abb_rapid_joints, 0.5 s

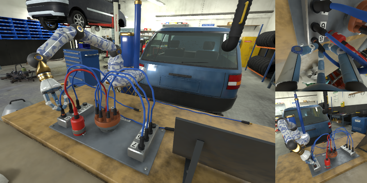R joints 21 61 30 67 7 53 -74, 670 81 105, 9 52 -85, 40 76 50, 12, tips 0 -17 146, 12 7 146, -9 5 146. Torso joints 584. Base. Camera 1000 639 432, -84 -37 -39, -42 91 3
MoveAbsJ [20.5,61.3,30.1,67.1,6.8,53.1,-74.3], vmax, fine, tool0;
g_MoveTo 11.7;
Set_thumb [0.0,-17.4,145.7];
Set_index [11.8,7.5,145.8];
Set_middle [-8.8,5.2,145.8];
Set_torso [584.1];
Set_base [0.0,0.0,0.0];

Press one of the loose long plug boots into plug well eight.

MoveAbsJ [19.9,63.2,29.5,67.2,6.3,50.7,-74.9], vmax, fine, tool0;
g_MoveTo 21.8;
Set_thumb [0.0,9.5,130.3];
Set_index [-19.8,-11.2,119.9];
Set_middle [22.0,-12.4,118.9];
Set_base [0.1,0.0,0.0];
